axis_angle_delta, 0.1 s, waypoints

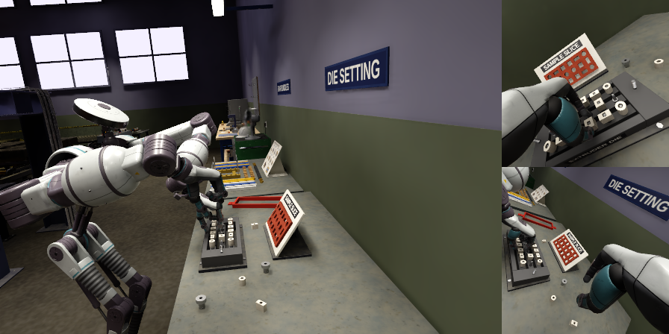R 778 -506 1179, 12 16 -98, 57 79 20, 16, tips 21 33 153, 23 84 155, 9 54 93. L 651 -146 955, 4 0 -100, -97 -26 -3, 15, tips 22 -33 153, 23 -82 155, 9 -55 83. Base. Camera 1060 -1370 1497, -17 96 -22, 98 16 -8

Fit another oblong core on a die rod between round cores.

right position: 1.0 0.2 -2.0; rotation: -0.08 0.07 -0.99 0.7; gripper: 1.6; thumb: 0.0 -0.1 0.0; index: 0.0 0.0 0.0; middle: -0.1 0.0 0.0
left position: -0.2 1.0 4.0; rotation: 0.01 0.07 -1.00 0.5; thumb: 0.0 0.1 0.0; index: 0.0 0.0 0.0; middle: -0.1 0.0 0.6
base: 0.0 0.0 0.0
